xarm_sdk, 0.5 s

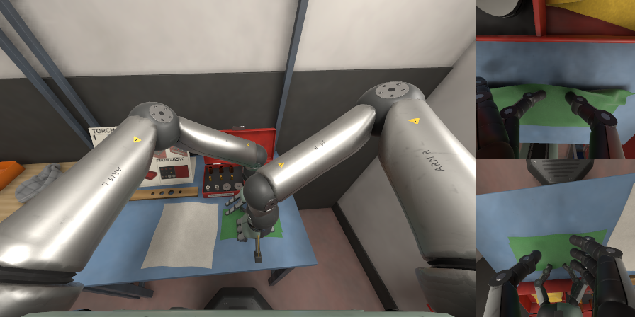R 349 -56 86, 16 0 -99, -4 100 0, 46, tips 0 -32 145, 23 30 147, 0 31 147, -23 31 147. L 466 -54 18, -17 0 -99, 1 -100 0, 30, tips 0 24 144, 23 -102 129, 0 -23 146, -23 -101 131. Base. Head 0 45. Camera 137 -1 668, 70 0 -71, 0 -100 0
right.set_servo_cartesian([348.9, -55.7, 86.3, -179.9, 9.5, -177.9])
right.set_gripper_position(307)
right.move_thumb(0.0, -32.2, 144.8)
right.move_index(23.0, 30.4, 147.0)
right.move_middle(0.0, 31.1, 146.8)
right.move_ring(-23.0, 31.1, 146.8)
left.set_servo_cartesian([465.7, -53.8, 18.2, 179.9, 9.8, 0.7])
left.set_gripper_position(199)
left.move_thumb(0.0, 24.3, 144.5)
left.move_index(23.0, -102.4, 129.4)
left.move_middle(0.0, -22.9, 146.1)
left.move_ring(-23.0, -100.7, 131.0)
base.move(0.0, 0.0, 0.0)
head.move(0.0, 45.0)

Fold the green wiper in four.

right.set_servo_cartesian([348.6, -56.1, 85.7, -179.9, 9.4, -177.9])
right.set_gripper_position(313)
right.move_thumb(0.0, -33.0, 144.7)
right.move_index(23.0, 30.2, 146.9)
right.move_middle(0.0, 31.2, 146.7)
right.move_ring(-23.0, 31.2, 146.7)
left.set_servo_cartesian([464.5, -53.4, 15.3, 179.9, 9.8, 0.7])
left.set_gripper_position(102)
left.move_thumb(0.0, 18.3, 143.5)
left.move_index(23.0, -94.3, 135.6)
left.move_middle(0.0, -13.6, 144.3)
left.move_ring(-23.0, -95.2, 135.4)
base.move(-0.1, 0.0, 0.0)
